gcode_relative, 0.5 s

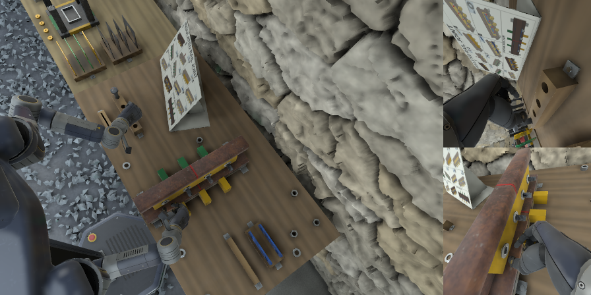R 357 -56 91, -19 71 -68, 97 1 -26, 10, tips 15 29 124, 15 65 125, 7 43 74, -10 41 66, -21 39 59. L 423 417 87, 2 80 -60, -100 1 -2, 20, tips 14 -23 125, 15 -71 125, 6 -44 74, -10 -40 66, -21 -39 60. Base. Camera 321 -341 1286, 27 30 -91, 83 -55 7

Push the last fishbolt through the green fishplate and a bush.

T1 G91 G1 X-0.1 Y0.3 Z0.0 A0.0 B0.0 C0.0 S9.5
T2 G91 G1 X-7.5 Y77.8 Z-4.2 A18.3 B0.8 C1.1 S19.7
